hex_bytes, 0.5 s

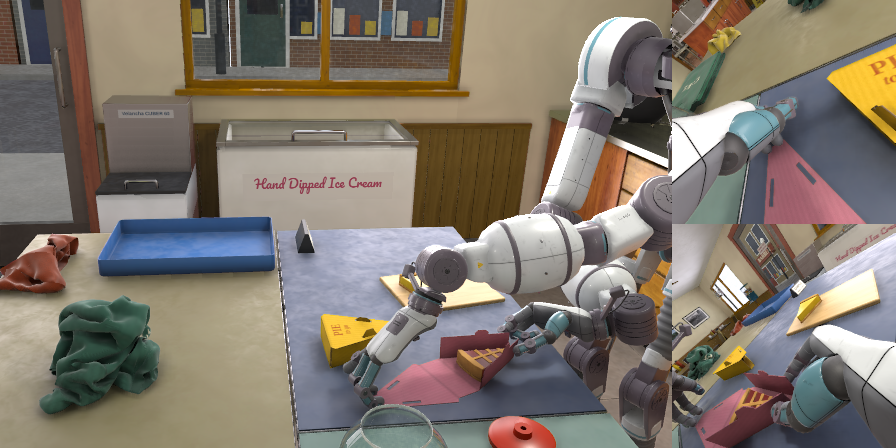R 390 686 1117, -82 37 -44, -47 2 88, 15, tips 21 37 154, 22 91 155, 9 54 91. L 131 709 978, 16 99 0, 84 -13 53, 0, tips 83 -118 99, 33 -100 130, 7 -106 138. Base. Camera 722, 1 36 93, 100 -3 0

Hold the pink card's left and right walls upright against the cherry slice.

800800800800800800E2B80080080080080080080080080088374F8247FE7FB855FFF8008008008008008008008117F0800800800
